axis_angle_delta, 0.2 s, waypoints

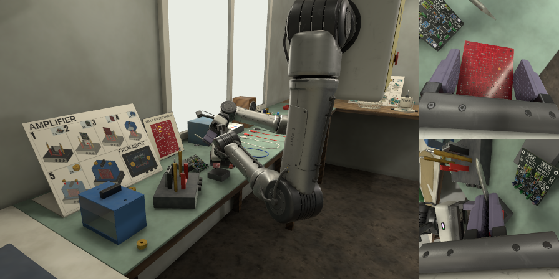R 498 -49 874, 5 83 -56, 57 -48 -66, 5. L 403 -13 815, 46 -61 -64, -83 -56 -6, 75. Base. Camera -113 850 1209, 53 -79 -29, -83 -56 0

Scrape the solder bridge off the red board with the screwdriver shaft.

right position: -0.1 4.4 -1.4; rotation: 0.00 0.00 -1.00 3.5; gripper: 0.0
left position: 0.4 1.6 -0.2; rotation: -0.64 -0.19 0.74 10.1; gripper: 6.5
base: 0.0 0.0 0.0
